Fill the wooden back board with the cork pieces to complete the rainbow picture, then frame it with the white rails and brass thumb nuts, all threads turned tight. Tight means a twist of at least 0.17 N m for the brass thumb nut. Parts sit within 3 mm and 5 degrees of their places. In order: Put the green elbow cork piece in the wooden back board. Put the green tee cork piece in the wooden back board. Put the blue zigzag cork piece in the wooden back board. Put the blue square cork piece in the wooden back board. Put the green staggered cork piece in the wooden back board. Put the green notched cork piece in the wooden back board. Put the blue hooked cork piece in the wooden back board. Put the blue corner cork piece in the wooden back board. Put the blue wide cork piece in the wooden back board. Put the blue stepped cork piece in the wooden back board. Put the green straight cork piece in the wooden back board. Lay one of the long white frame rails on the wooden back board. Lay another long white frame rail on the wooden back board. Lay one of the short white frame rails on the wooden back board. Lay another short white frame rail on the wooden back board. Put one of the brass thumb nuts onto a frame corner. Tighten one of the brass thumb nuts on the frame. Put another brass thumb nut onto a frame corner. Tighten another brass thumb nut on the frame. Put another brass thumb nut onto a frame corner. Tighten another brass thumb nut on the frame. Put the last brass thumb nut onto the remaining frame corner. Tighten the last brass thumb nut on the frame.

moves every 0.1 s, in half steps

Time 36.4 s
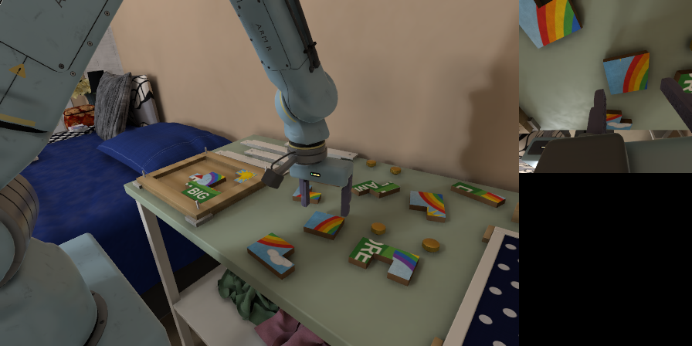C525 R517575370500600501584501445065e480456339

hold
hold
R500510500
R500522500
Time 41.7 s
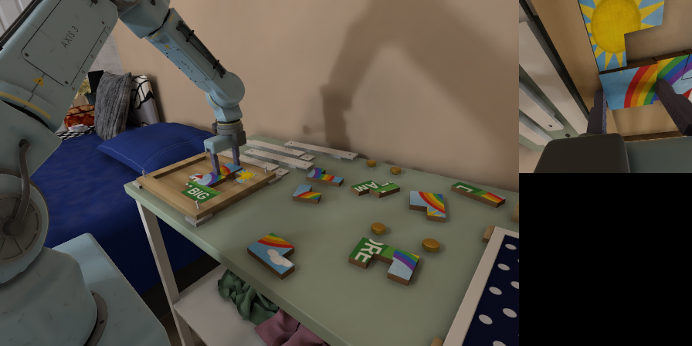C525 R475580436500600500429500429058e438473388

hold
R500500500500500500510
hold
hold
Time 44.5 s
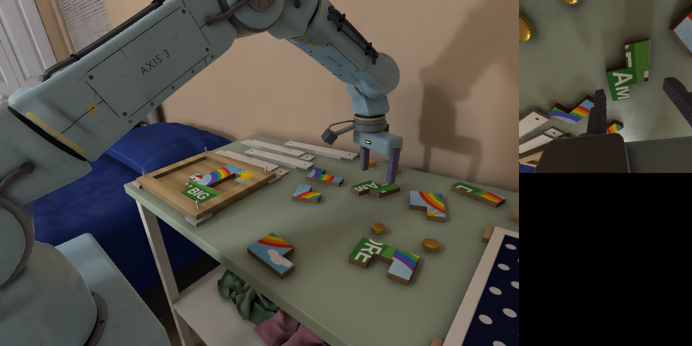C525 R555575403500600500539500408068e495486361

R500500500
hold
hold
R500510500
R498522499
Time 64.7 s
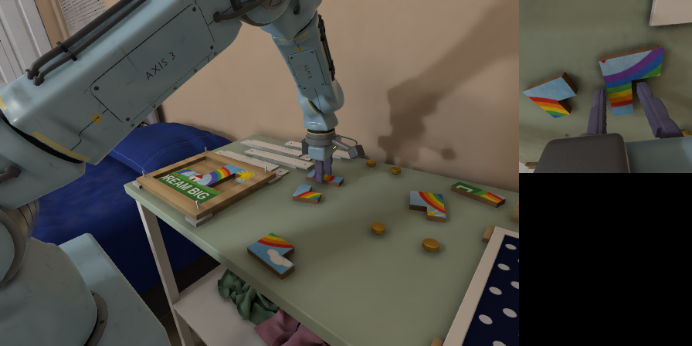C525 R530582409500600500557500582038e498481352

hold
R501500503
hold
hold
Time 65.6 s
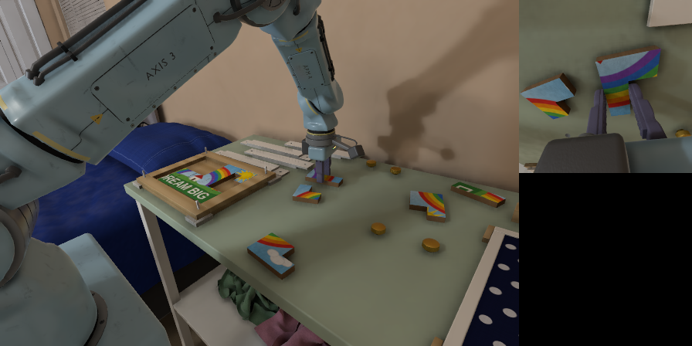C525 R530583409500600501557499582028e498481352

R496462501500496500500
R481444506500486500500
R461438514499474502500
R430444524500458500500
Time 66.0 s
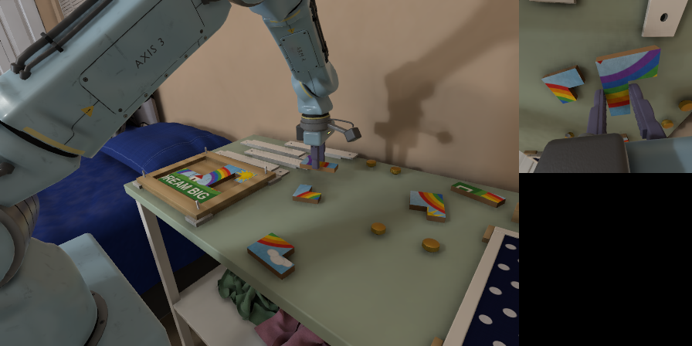C525 R526572411500600501548499588028e494475350

R404460532500448500500
R391478540500438500500
R386490541500432500500
R386498541500430500500
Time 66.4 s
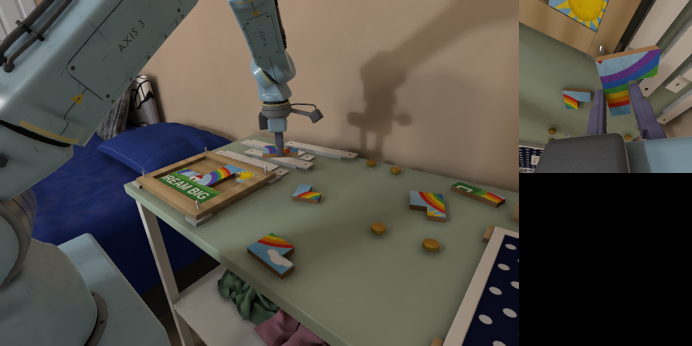C525 R503566419501600501504499600028e486468353

R386500543499428502500
R386500541499430502500
R387500539500434500500
R394504537500444500500
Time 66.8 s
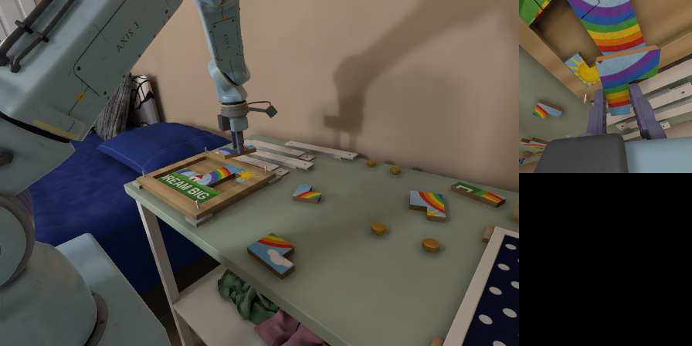C525 R477566428500600501452499588028e479467360

R408514534500454500500
R432528525502466501500
R459540515502478501500
R483540507500488500500
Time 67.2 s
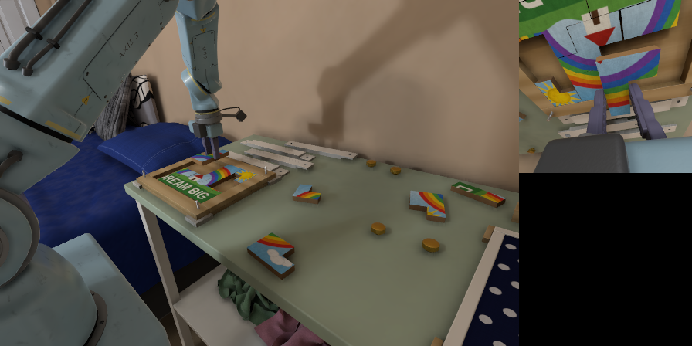C525 R462571433500600501430499572028e475470368

R495532502
R500518500
hold
hold
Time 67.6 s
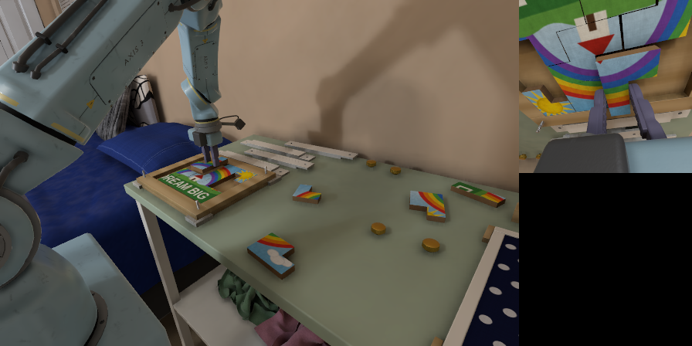C525 R461576433500600501429499570028e475473370

hold
R500502500
R500504500
R500508500499500502500
R500508500
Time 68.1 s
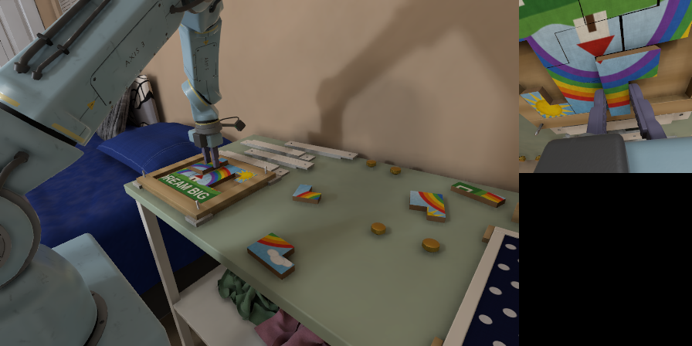C525 R461577433500600501429499570028e475474371

R502510501
R500510500
R500510500
hold
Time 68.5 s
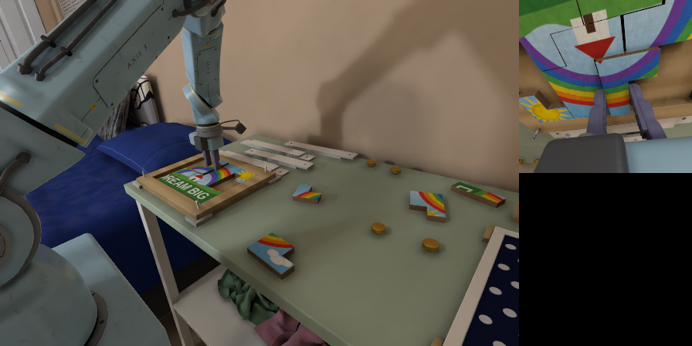C525 R461579433499600501429499570028e476475371

hold
hold
R501500498500500500508
hold
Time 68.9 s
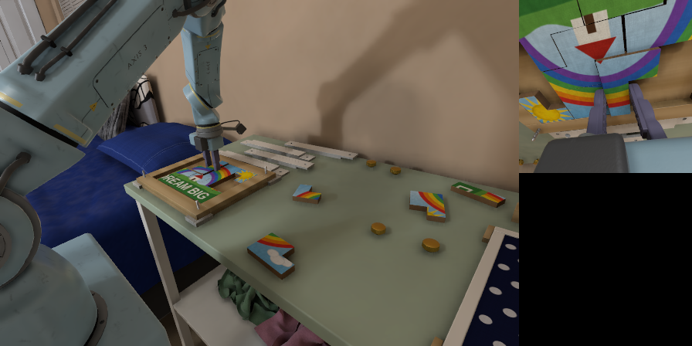C525 R461579433499600501429499570028e476475371

R500500500500500500510
hold
R500498500
hold
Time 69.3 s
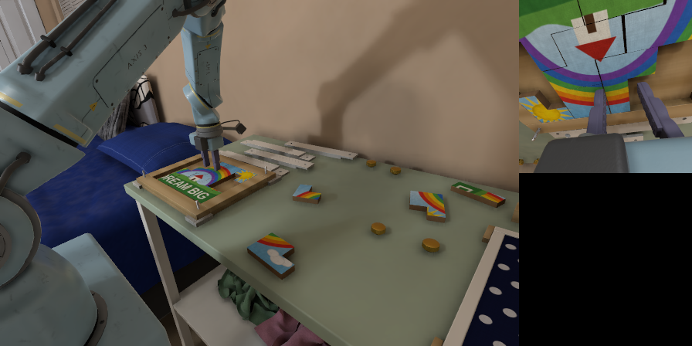C525 R461579433499600501429499570038e476475371

R502490501
R503474499500502500500
R509458493500508500528
R526450475500518500500
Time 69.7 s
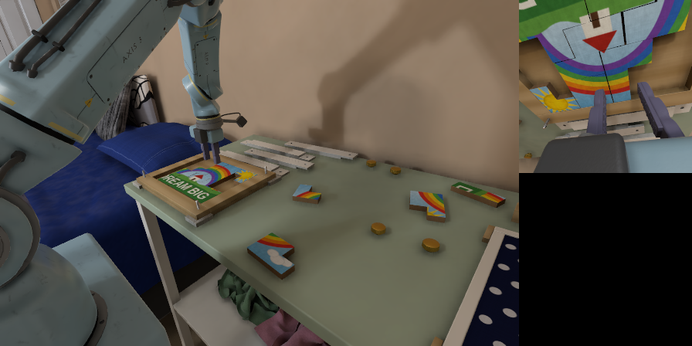C525 R463572432499600501432499573042e475472369

R549454458500532500500
R572466440500546500500
R586480428500556500500
R590492423500562500500e525476439
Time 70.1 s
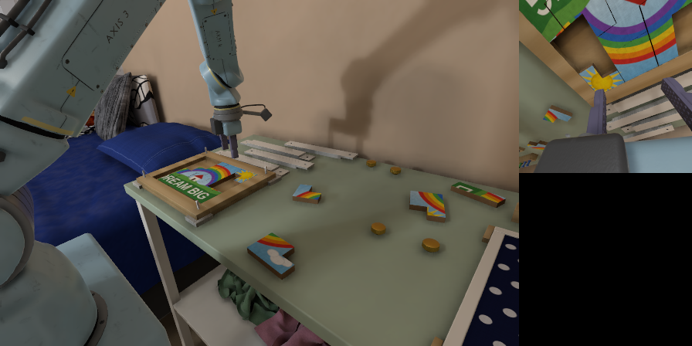C525 R479566418500600502463498593066e478463356

R590498425498566499500
R592500424498568499500
R590502425500566500500
R587506427500560500500
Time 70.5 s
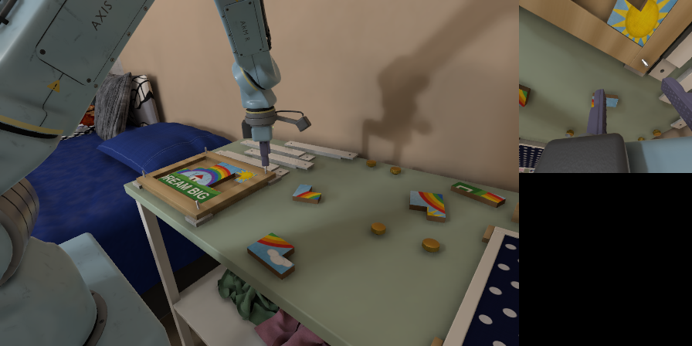C525 R499566402500600501513499599066e483460344

R578512434500550500500
R566524445500540500500
R551532458500530500500
R529534476500518500500
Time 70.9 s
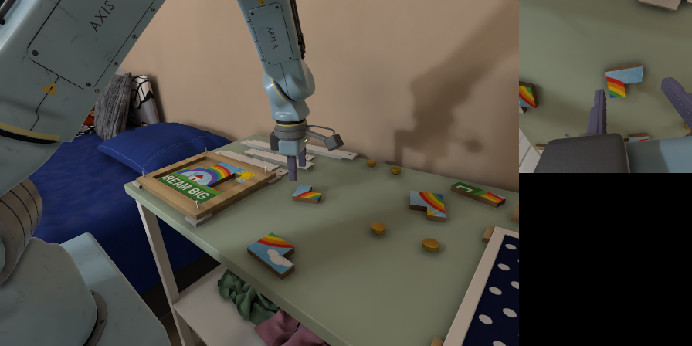C525 R513571391500600501540499592066e488461338

R512530489498510499500
R503516497
R500504500
hold
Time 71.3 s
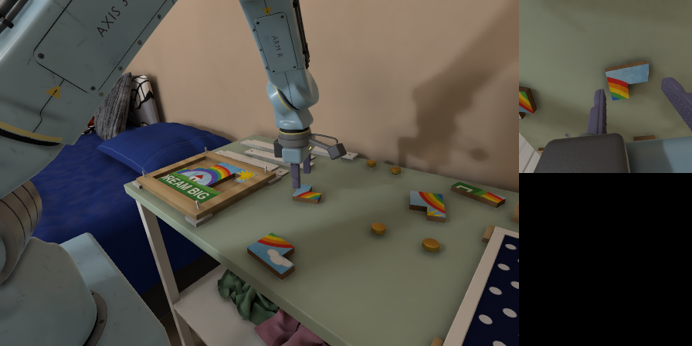C525 R514575390500600500542500591066e489463339

hold
R500510500
R500522500
R500528500
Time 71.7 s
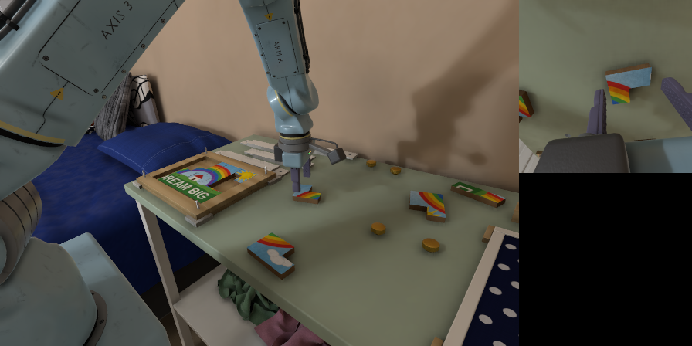C525 R513578390500600500542500591066e490465340

R500528500
R500522500
R500516500
R500510500
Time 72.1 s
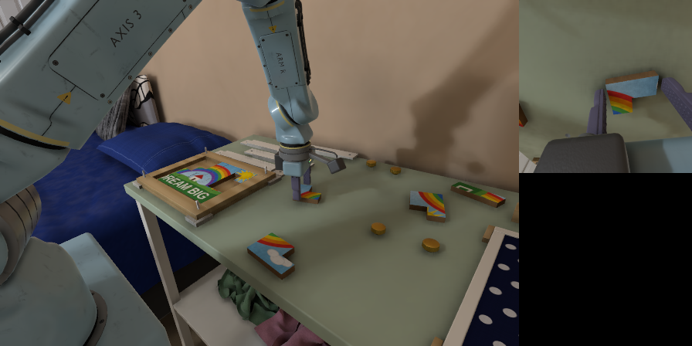C525 R513582390500600500542500591066e492467342

R500506500500500500487
R501502503
hold
hold
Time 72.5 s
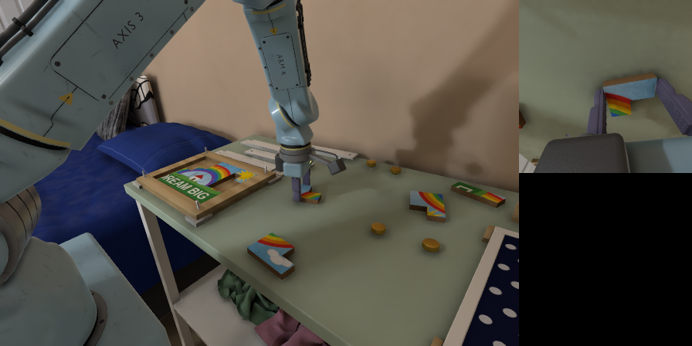C525 R514583391500600500542500591058e492468343

hold
R500500500500500500492
hold
hold
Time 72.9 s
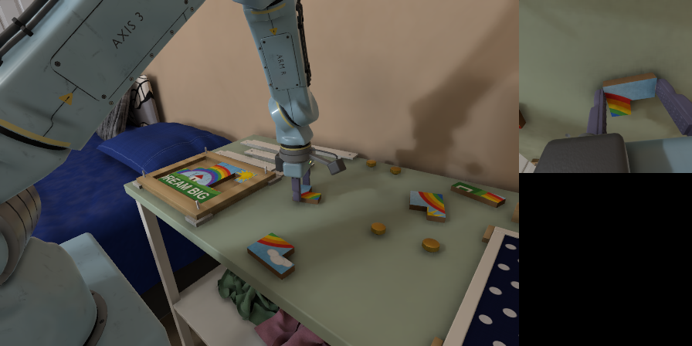C525 R514583391500600500542500591058e492468343

R500484500
R497464501
R486446510500504500500
R471438522500506500500
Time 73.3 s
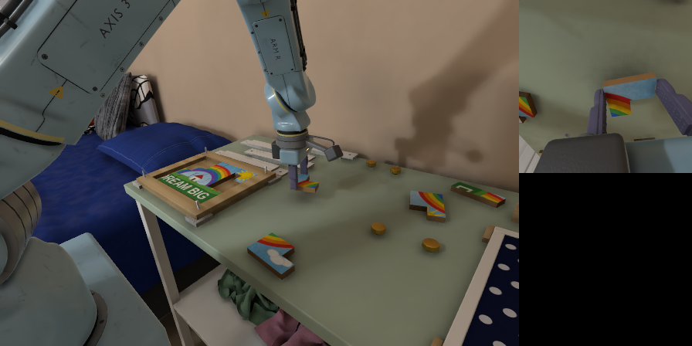C525 R512576391500600500543500590058e489464341

R444444538500506500500
R420458555500508500500
R408476563500510500500
R405488566500514500500
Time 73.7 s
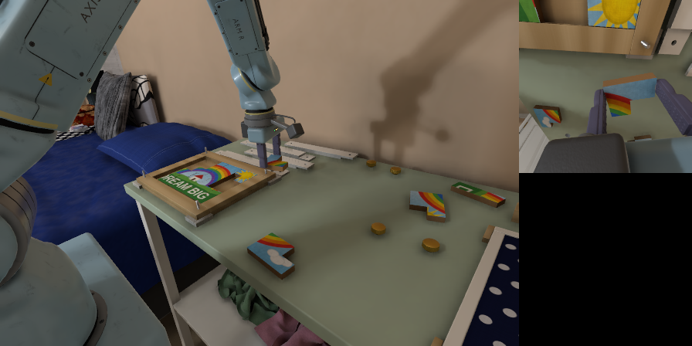C525 R494566404500600500550500587058e479457346

R405496566500514500500
R402500568500514500500
R402500568499514502500
R402500568499514502500
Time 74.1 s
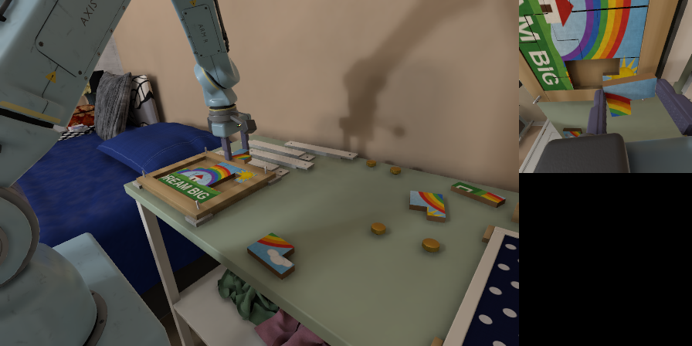C525 R472566419499600500559501581058e468457358

R405500566500512500500
R402500568500512500500
R404500568500512500500
R405502566502512501500
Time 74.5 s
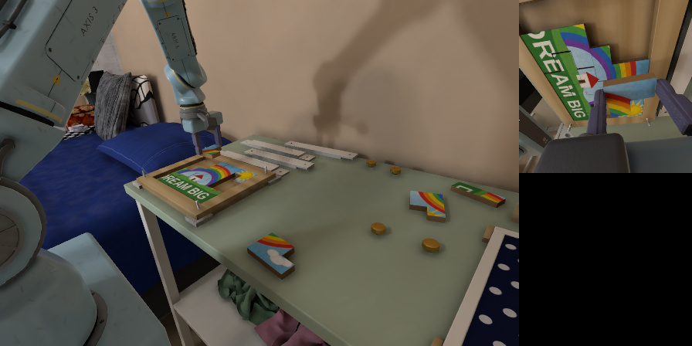C525 R451566433499600500567501575058e457461370

R411506562502510501500
R425514552500508500500
R447530537500506500500
R467542522
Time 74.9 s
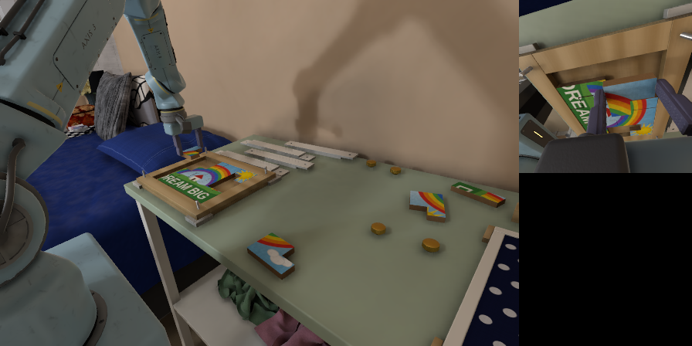C525 R436570443499600500571501571058e448466380

R485540512
R497530503500502500500
R503516499
hold
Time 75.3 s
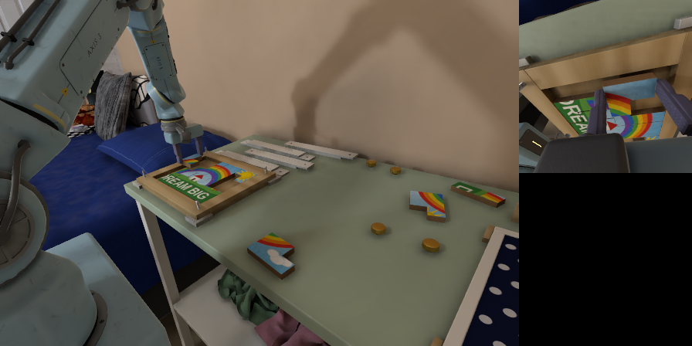C525 R435576444499600500571501570058e447470383

R500500500
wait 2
R500502500
R502506501
R502510501
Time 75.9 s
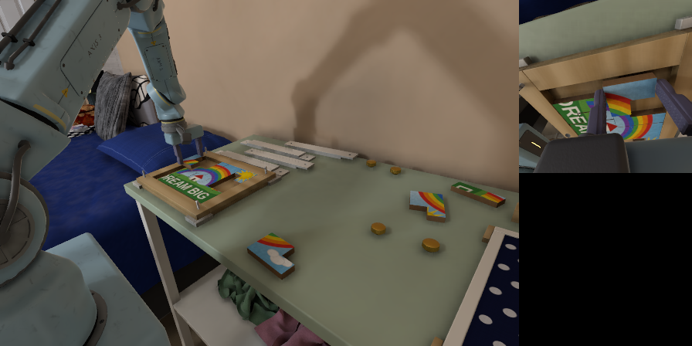C525 R435577444499600500571501570058e447471384

R500510500
R498510499
R498512499
R500512500
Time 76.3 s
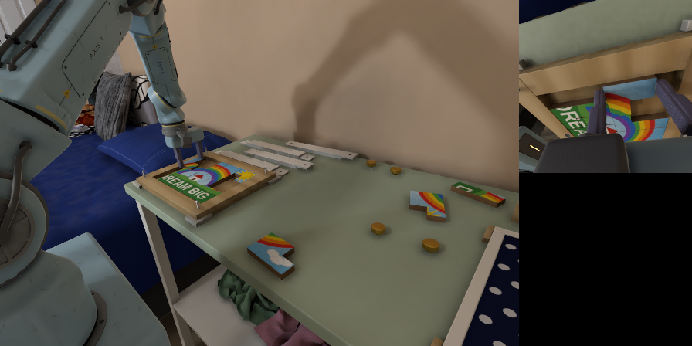C525 R435579444499600500571501570058e447472385

R500510500
hold
hold
hold
R500500500500500500510
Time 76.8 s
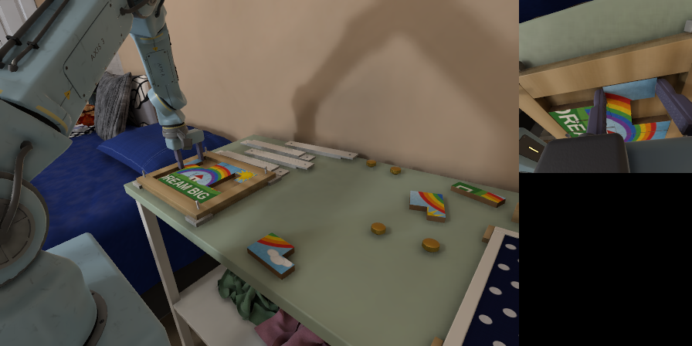C525 R435580444499600500571501570058e447473385

hold
R500500500500500500504
R500498500
R500488500
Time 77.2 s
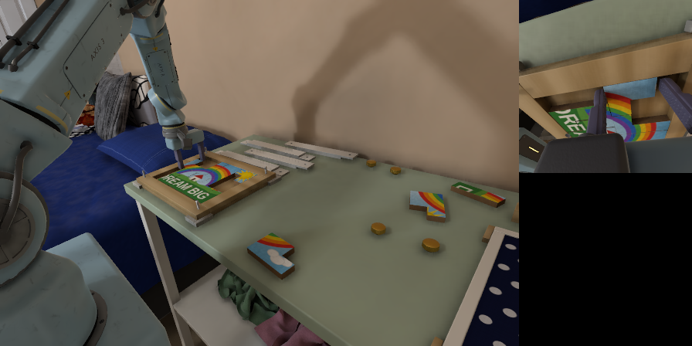C525 R435580444499600500571501570063e447473385

R501470498
R506454489500500500503
R514446473
R529450449
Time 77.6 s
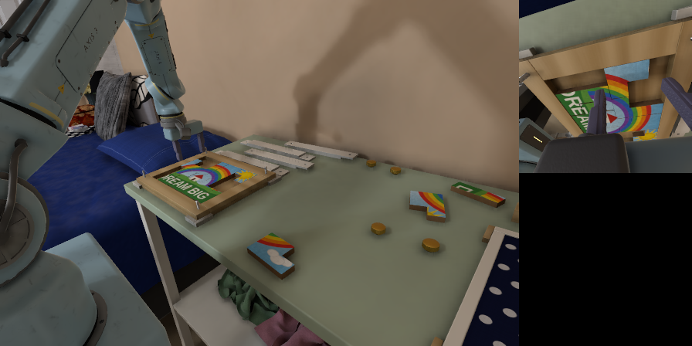C525 R436571441499600500571501570066e448466380

R544464422500502500500
R554480405
R557490397500502500500
R558496395500502500500
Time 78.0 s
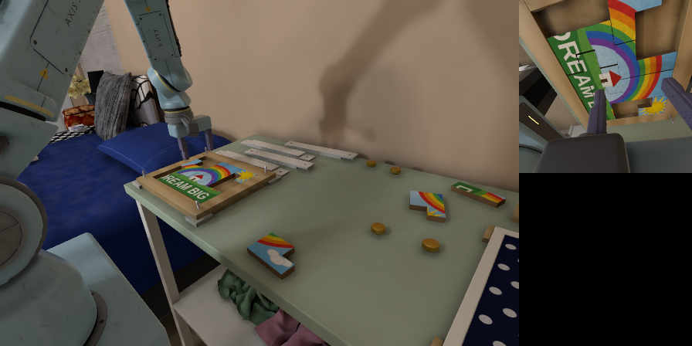C525 R447566422499600501572500569066e453455365

R558500395498504499500
R560500396498504499500
R557500397500502500500
R558500395500502500500
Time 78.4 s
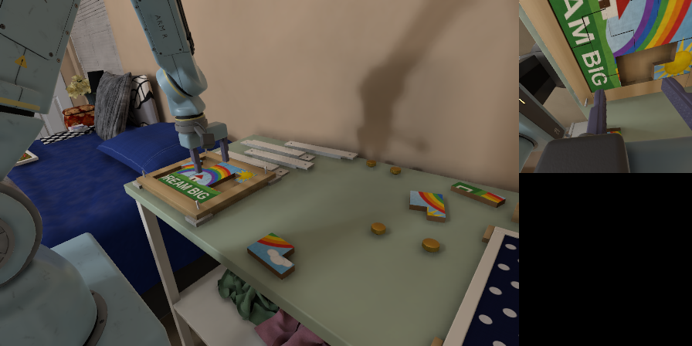C525 R461566399500600500574500568066e457448351

R558500395500504500500
R559500398
R557500397498504499500
R557500397
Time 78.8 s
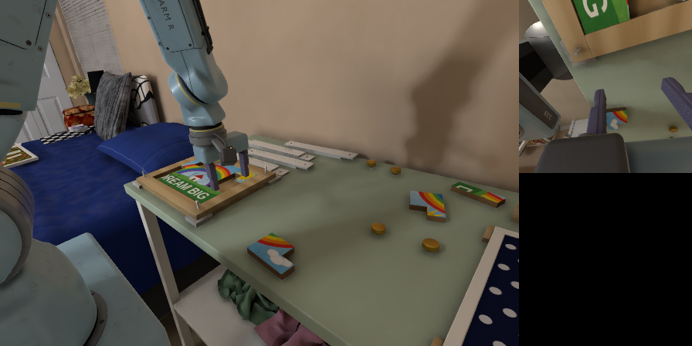C525 R474566376500600500575500566066e461444336

R558500395500502500500
R556504399500502500500
R554508405500502500500
R549514415500502500500
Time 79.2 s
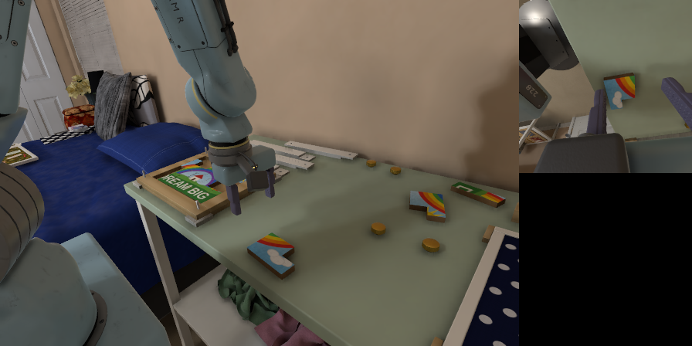C525 R487567354500600501576500565066e466442323

R540524429
R528532450
R516534474
R506528489
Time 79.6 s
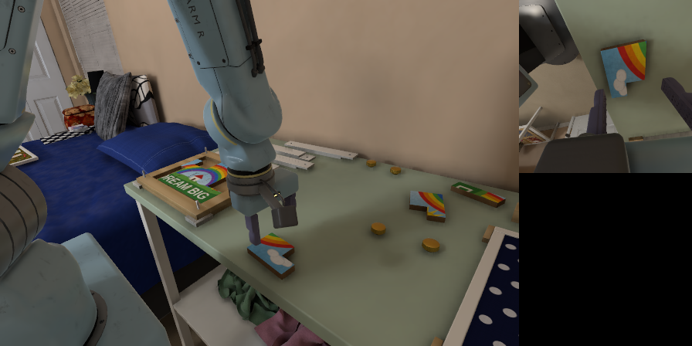C525 R493573342500600501577500564066e473446319

hold
R501502498500502500500
hold
hold
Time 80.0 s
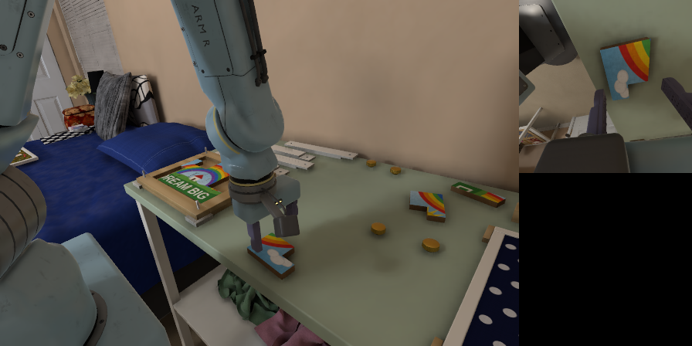C525 R493575342500600501577500564066e474446320

R499510502
R500522500
R502528501
R500526500
